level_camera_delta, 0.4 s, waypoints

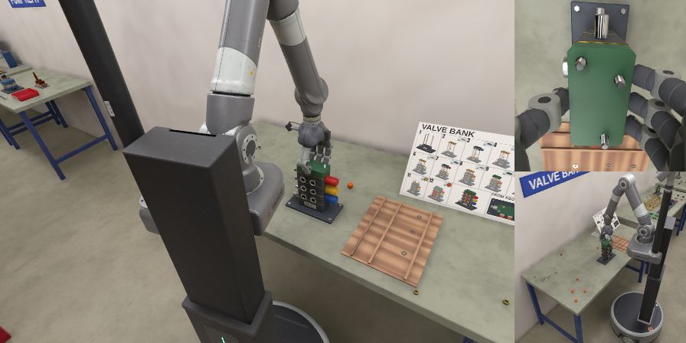R 126 655 915, 1 100 2, 61 -2 79, 53, tips 0 -40 176, 30 36 178, 0 36 178, -30 36 178. Base. Camera 860, -7 59 81, 99 12 0

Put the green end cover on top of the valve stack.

R499501500500500500485t500531491i500483496m500483496r500483496 B500500500
